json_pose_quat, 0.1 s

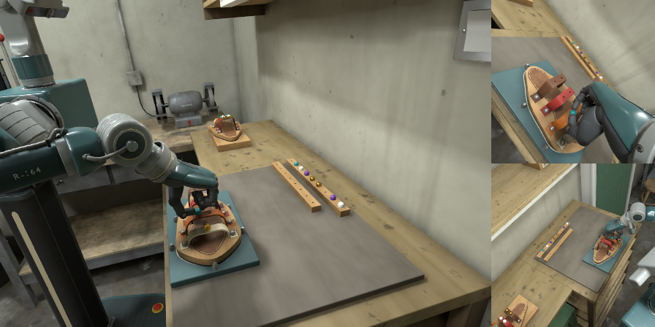R 450 -274 83, 1 -1 -100, 81 58 1, 3, tips 17 33 106, 19 58 108, 7 44 67, -10 42 59, -21 40 54. Base. Camera 559 -780 415, -1 91 -41, 100 -2 -8
{"arm": {"position": [0.450, -0.274, 0.083], "rotation": [0.006, 0.458, 0.889, 0.000], "gripper": 0.003, "thumb": [0.017, 0.033, 0.106], "index": [0.019, 0.058, 0.108], "middle": [0.007, 0.044, 0.067], "ring": [-0.010, 0.042, 0.059], "little": [-0.021, 0.040, 0.054]}, "base": [0.000, 0.000, 0.000]}

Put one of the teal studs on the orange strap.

{"arm": {"position": [0.450, -0.274, 0.082], "gripper": 0.000, "thumb": [0.017, 0.034, 0.105], "index": [0.019, 0.054, 0.106]}}
